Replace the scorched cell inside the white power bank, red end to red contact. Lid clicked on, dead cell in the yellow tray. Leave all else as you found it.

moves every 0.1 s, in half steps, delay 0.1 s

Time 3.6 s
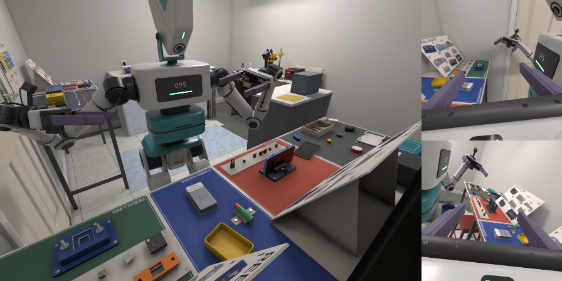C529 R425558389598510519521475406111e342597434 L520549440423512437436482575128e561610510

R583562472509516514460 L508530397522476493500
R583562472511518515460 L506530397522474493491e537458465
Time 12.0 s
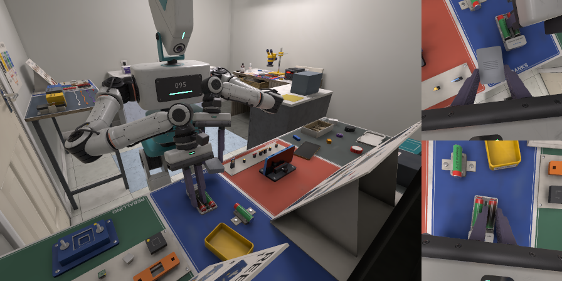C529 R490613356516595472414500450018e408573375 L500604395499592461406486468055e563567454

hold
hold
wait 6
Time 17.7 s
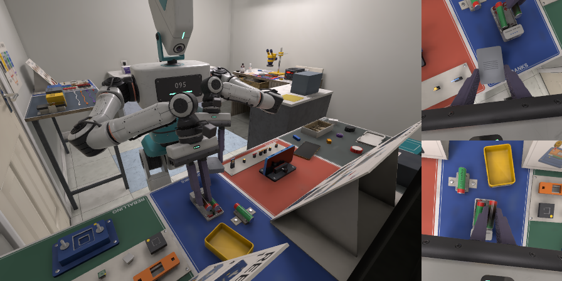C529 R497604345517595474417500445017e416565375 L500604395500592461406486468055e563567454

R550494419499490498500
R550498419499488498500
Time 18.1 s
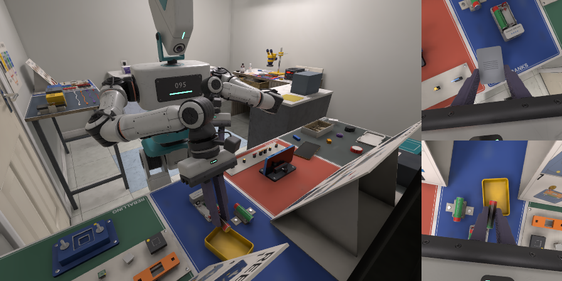C529 R507603330519595476421501439017e426560376 L500604395500592461406486468055e563567454

R526514457496494499500
R512520476
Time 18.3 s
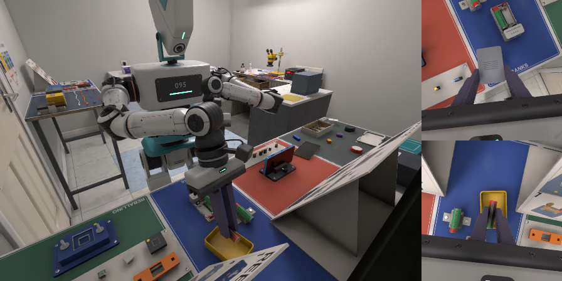C529 R511604323520595476423500436017e436556380 L501604395500592461406486468055e563567454

R504514491
hold
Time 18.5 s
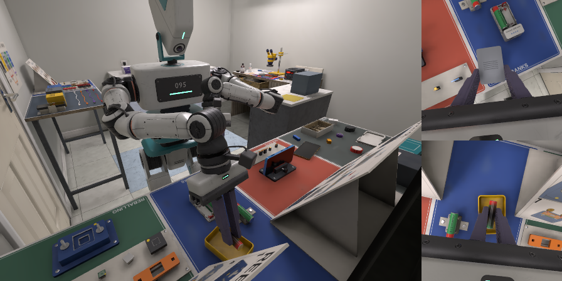C529 R511606322520595475423500436017e437556380 L500604395499592461406486468055e563567454

hold
hold
hold
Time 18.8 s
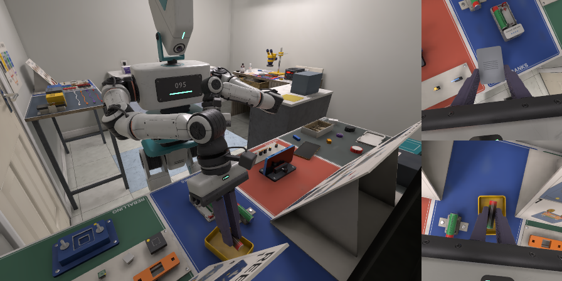C529 R512606322520595475423500436017e437557380 L500604395499592461406486468055e563567454

R500518500
R500534500
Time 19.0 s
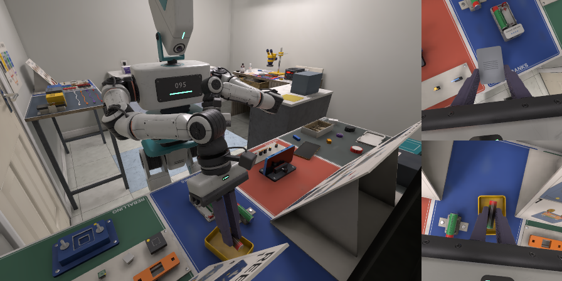C529 R512607322521595475423500436017e437557380 L500604395499592461406486468055e564567454

R500532498
R500520498500498500510
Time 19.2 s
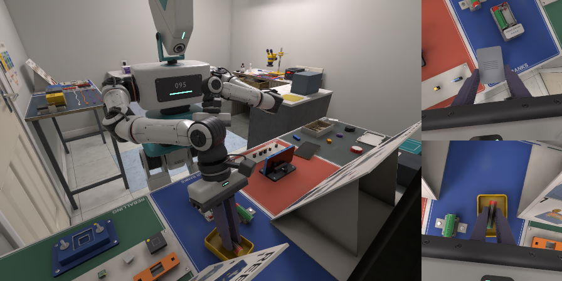C529 R512611322520595475423500436017e436559380 L500604395499592461406486468055e563567454

R500512502500498500509
hold
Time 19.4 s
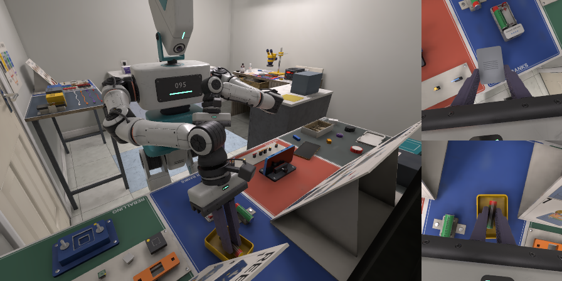C529 R512613322521595475424500435017e436560380 L500604395499592461406486468055e564567454

R500502500
hold
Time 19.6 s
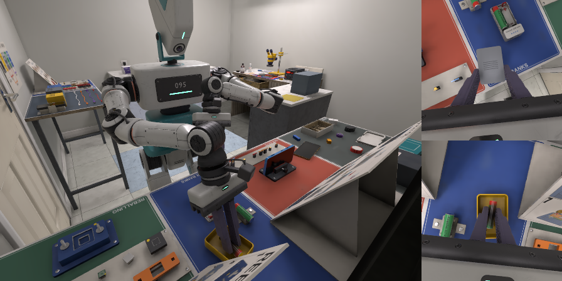C529 R512613322521595475424500435023e436560380 L500604395499592461406486468055e563567454

hold
hold
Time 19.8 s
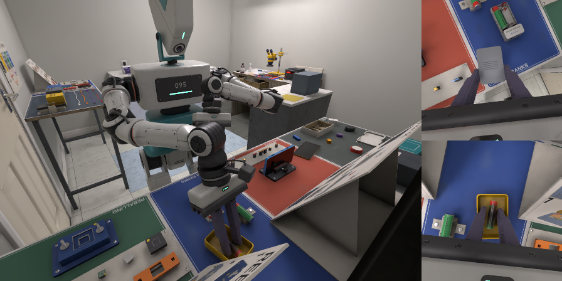C529 R512613322521595475424500435026e436560380 L500604395499592461406486468055e564567454

hold
hold
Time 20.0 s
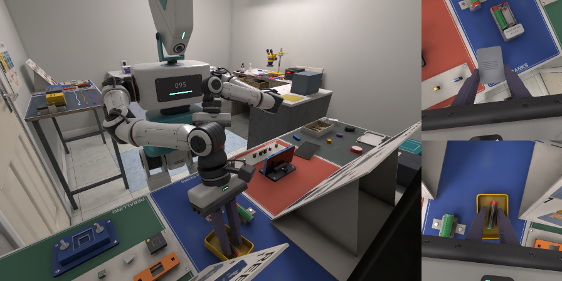C529 R512613322521595475424500435026e436560380 L500604395499592461406486468055e564567454

R496474509
R495452523502502499512
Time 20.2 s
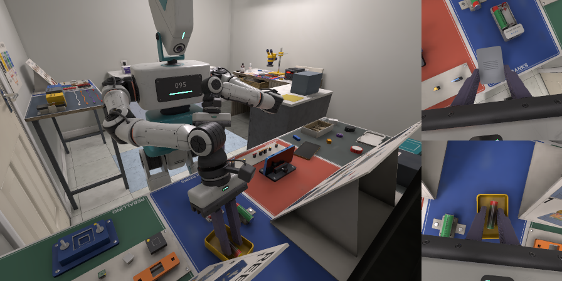C529 R512613322521595475424500435026e436560380 L501604395499592461406486468055e564567454

R509456551514504495500
R529474579522506493500
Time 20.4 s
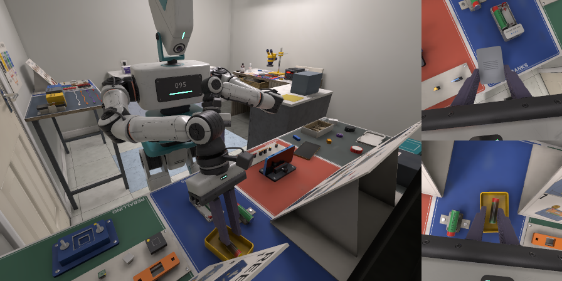C529 R511606326522595477423502436026e434559379 L500604395499592461406486468055e564567454

R539484589525508491500
R536494582524508493500
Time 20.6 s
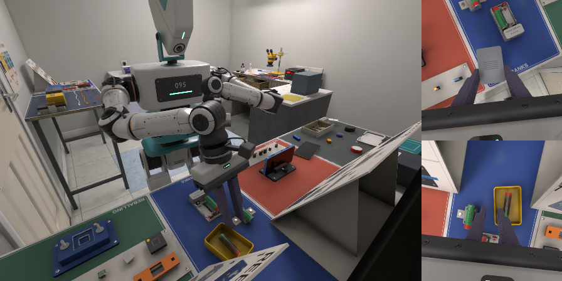C529 R516604338525596487421512440038e435559379 L501604395499592461406486468055e563567454

R526506555517504496500
R519514531511502496500
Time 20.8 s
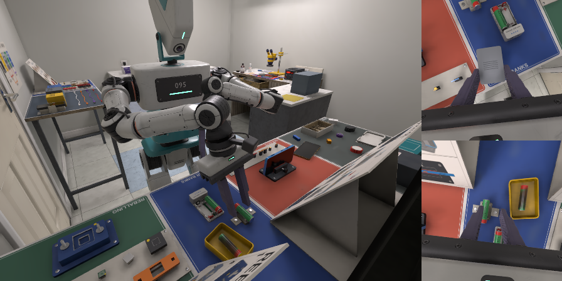C529 R520604345526596493420518442038e436560380 L500604395499592461406486468055e563567454

R509512512
hold
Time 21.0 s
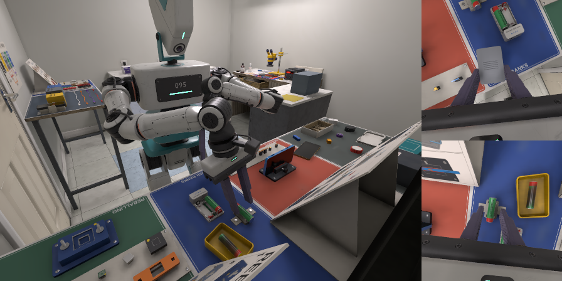C529 R521605346527596495420520443038e437560380 L500604395499592461406486468055e564567454

R500500500
hold
R500502498500500500491
R504514499
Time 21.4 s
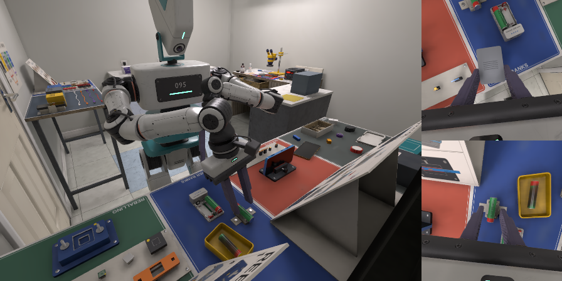C529 R521606346527596495420520443038e437561380 L500604395499592461406486468055e563567454

R509528498500500500489
R509530498
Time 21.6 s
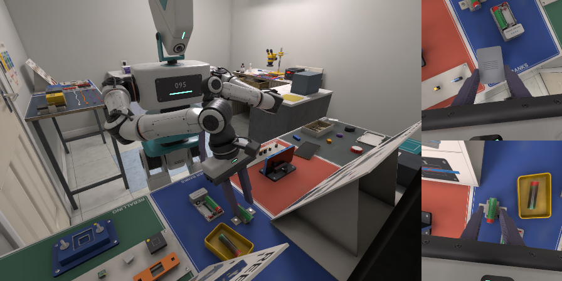C529 R521607346527596495420520443037e437561381 L500604395499592461406486468055e563567454

R506524499
R502512499
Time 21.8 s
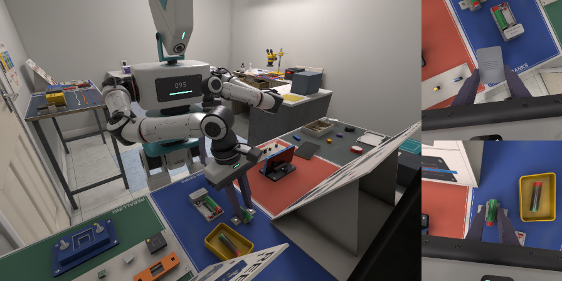C529 R522610346527596495420520443027e438562381 L501604395499592461406486468055e563567454

R500504498
hold
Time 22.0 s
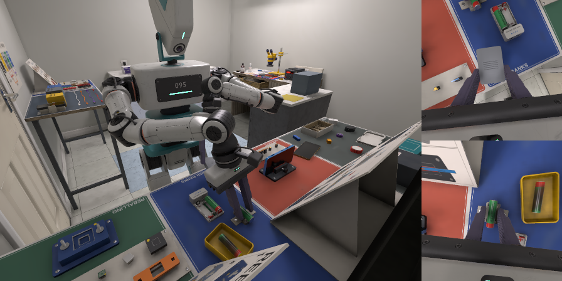C529 R523612346527596495420520443027e438563381 L500604395499592461406486468055e563567454

R500500500500500500473
hold
hold
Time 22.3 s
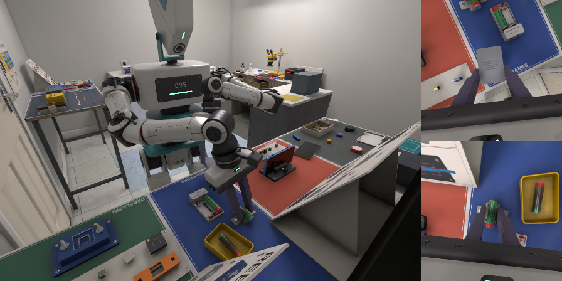C529 R523612346527596495420520443027e438563381 L500604395499592461406486468055e563567454

hold
hold
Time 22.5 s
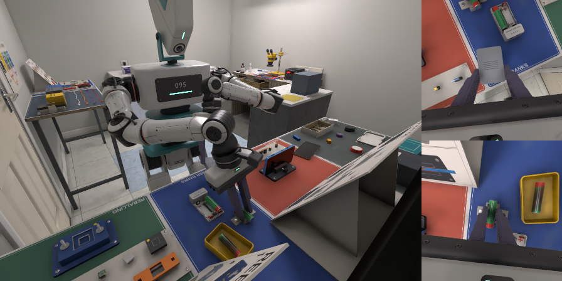C529 R523612346527596495420520443017e438563381 L500604395499592461406486468055e563567454

hold
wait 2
R497476503500486500500
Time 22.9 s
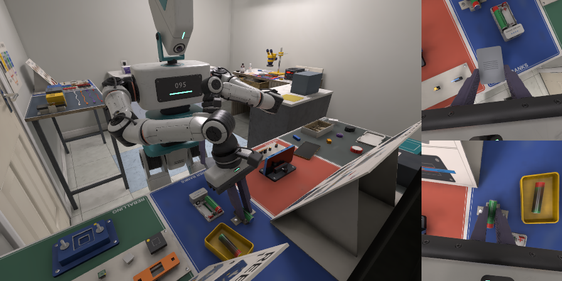C529 R523612346527596495420520443017e438563381 L500604395499592461406486468055e564567454

R493456504498470501500
R484462509497448503500
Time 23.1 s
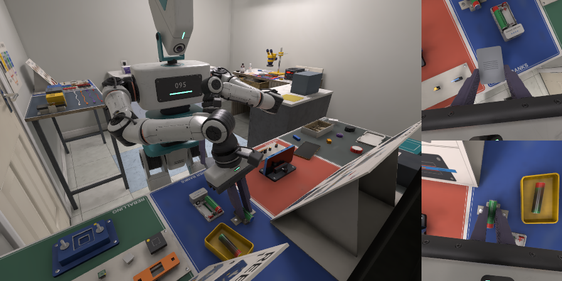C529 R522608346528596497425520437017e438560381 L500604395499592461406486468055e564567454

R476480513497428503500
R474490514497418503500
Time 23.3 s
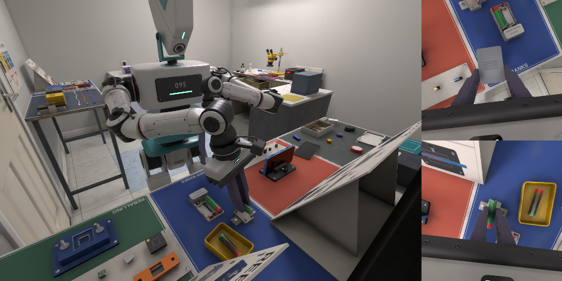C529 R521605347527596500435518426017e439559381 L500604395499592461406486468055e564567454

R472494516496414501500
R472496516494414501500
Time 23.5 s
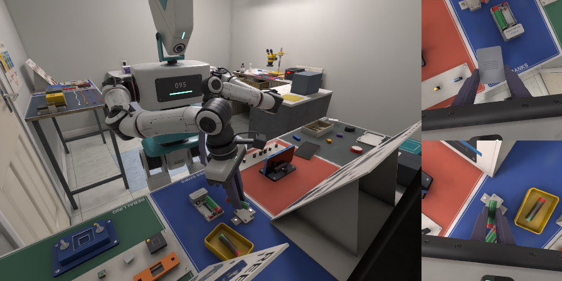C529 R518604348524597507461516409017e439557381 L500604395499592461406486468055e564567454

R470498514494414501500
R470498516496414501500e511494507
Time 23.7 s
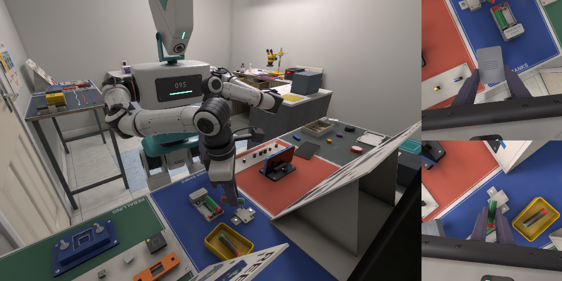C529 R515604350521597512493514401017e439556381 L500604395499592461406486468055e563567454

R470500516496414499500 Le500500500
R468500515494414499500
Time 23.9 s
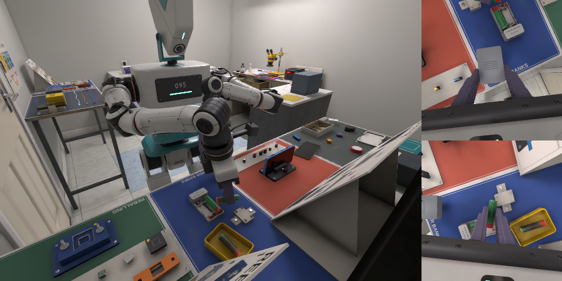C529 R511604352516597517526512404017e440555381 L500604395499592461406486468055e563567453

R468498513495414497500
R469504509497414497500
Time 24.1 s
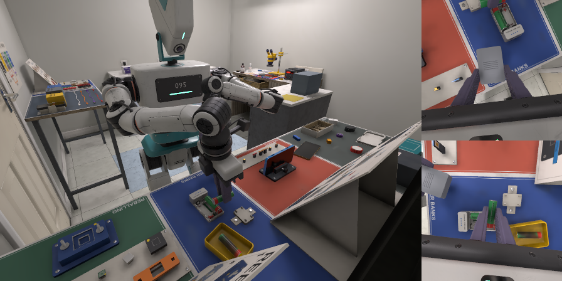C529 R508603353511598519556510418017e439554381 L500604395499592461406486468055e563567454

R472502506499414496500
R472502504499414496500e503502503 Le500500500
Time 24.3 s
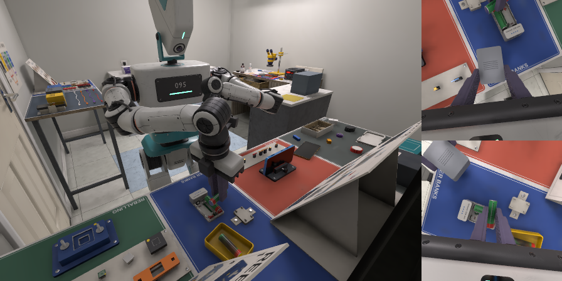C529 R504604355504598521585507447017e439553381 L500604395499592461406486468055e563567454

R474502498497414495500
R475504494499414496500
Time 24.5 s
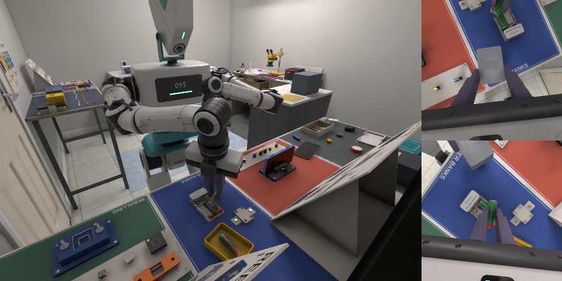C529 R501604355501598521595506470017e439554381 L500604395499592461406486468055e563567454

R475502492501416496500
R479504491501420496500
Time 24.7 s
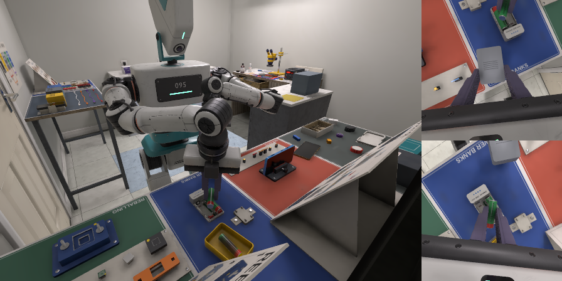C529 R498605354496598520600504503017e440553381 L501604395499592461406486468055e564567454

R481508492501428496500
R485512492501446496500e489498493
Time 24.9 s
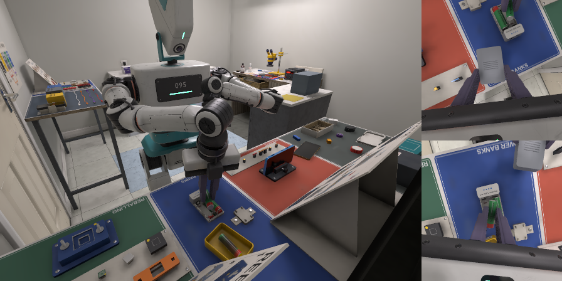C529 R496605353491598518594502533017e440552382 L501604395499592461406486468055e563567454

R491516496500466498500
R497510497500484498500
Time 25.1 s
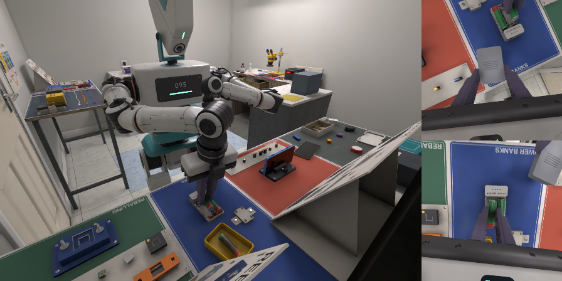C529 R494606353489598516585501553017e439552381 L500604395499592461406486468055e563567454

hold
hold
